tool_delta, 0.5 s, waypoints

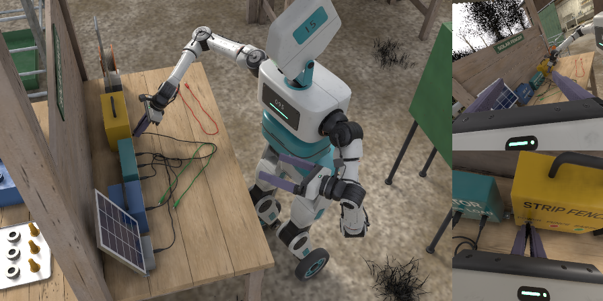R -391 1537 1455, -57 81 -14, -25 -1 97, 11. L 145 1168 960, -85 11 52, 52 32 79, 128. Base. Camera 1592, 0 75 66, 100 0 0

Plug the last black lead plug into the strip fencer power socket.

R514500507501503500489 L499499501500500500500
